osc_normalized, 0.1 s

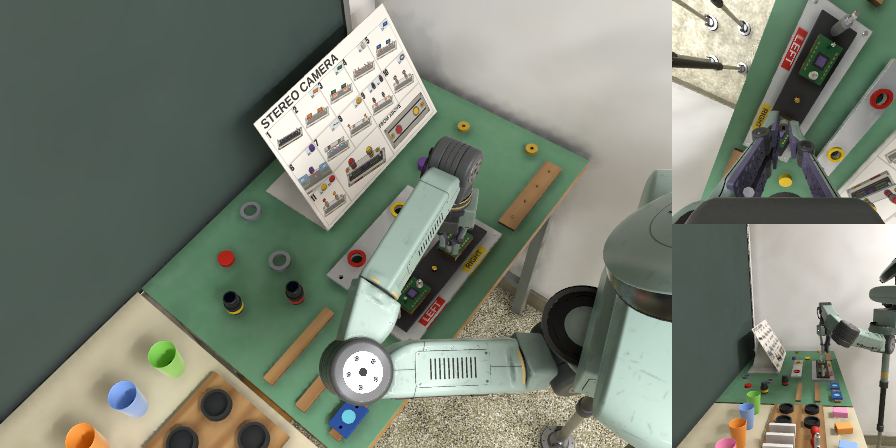R 485 -168 944, 0 -1 -100, 98 18 0, 11. Base. Camera 323 447 2007, 30 -45 -84, -91 -40 -11

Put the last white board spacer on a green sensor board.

[0.059, 0.129, 0.011, 0.002, -0.003, -0.017, 0.89, 0.000, 0.000, 0.000]
